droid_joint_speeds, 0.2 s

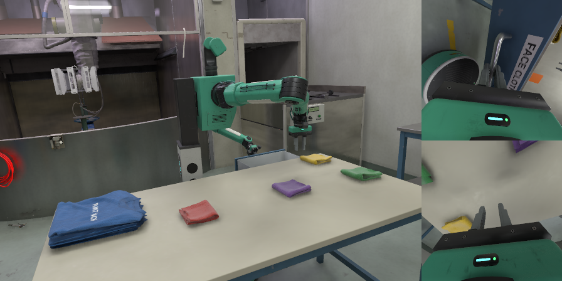R joints 103 67 -123 126 -98 70 -28, 440 -323 949, -1 1 -100, -100 6 1, 30. L joints 4 51 -39 87 114 -50 -9, 432 268 700, 11 -82 -57, 8 -56 82, 12. Torso joints 701. Base. Camera -330 -1657 1383, 20 95 -23, 97 -22 -7

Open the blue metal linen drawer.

[0.00, 0.00, 0.00, 0.00, 0.00, 0.00, 0.00, 0.73, 0.01, -0.01, -0.01, 0.01, -0.02, 0.01, 0.03, 1.00, 0.000, 0.000, 0.000, 0.00]
